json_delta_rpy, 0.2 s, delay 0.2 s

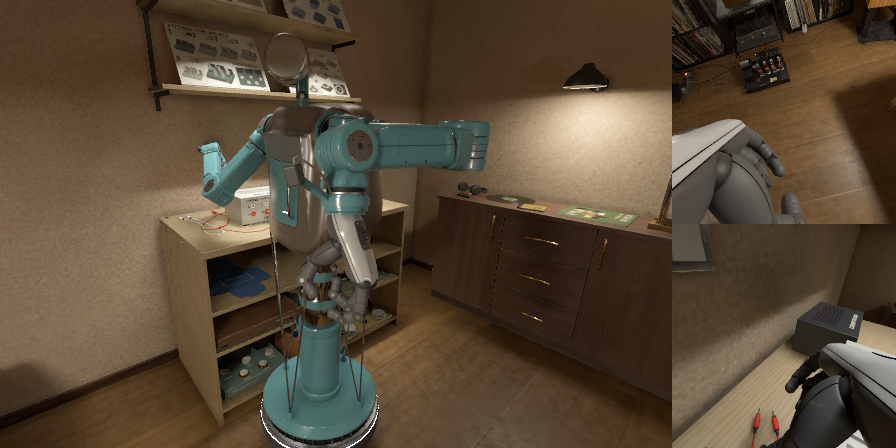R 142 -715 997, 17 -52 -84, -95 -30 0, 45, tips 15 3 125, 15 82 116, 6 44 74. L 336 593 1028, 43 -33 -84, 38 -78 50, 12, tips 17 -28 106, 17 -66 108, 6 -44 74. Base. Camera 538 953 1276, -51 -81 -29, -85 53 1

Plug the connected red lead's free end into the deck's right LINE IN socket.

{"right": {"grip": 0.28, "thumb": {"thumb_x": 1.2, "thumb_y": 7.6, "thumb_z": -12.3}, "index": {"index_x": 0.8, "index_y": -2.5, "index_z": -0.6}}}
